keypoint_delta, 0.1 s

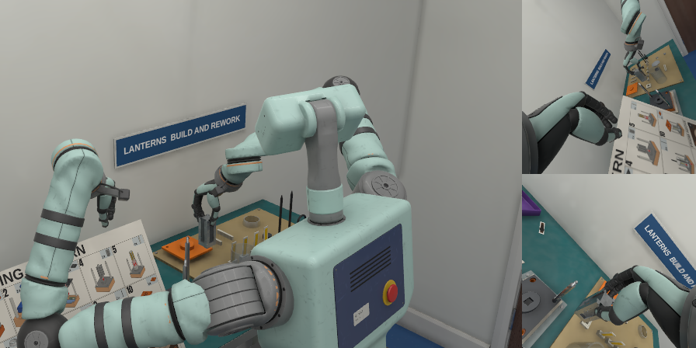R -89 765 1539, -1 100 1, -74 -1 67, 19, tips 13 23 104, 20 55 105, 6 55 105. L -264 633 1261, 1 99 17, -5 17 -98, 9, tips 13 -29 105, 18 -50 105, 4 -50 106. Base. Camera 957, 2 39 92, 100 -5 0

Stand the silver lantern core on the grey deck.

R498482462490500509511501490t502519494i498491497m499491497 L500500500500499505500501496i500500499m500500500 B500500500
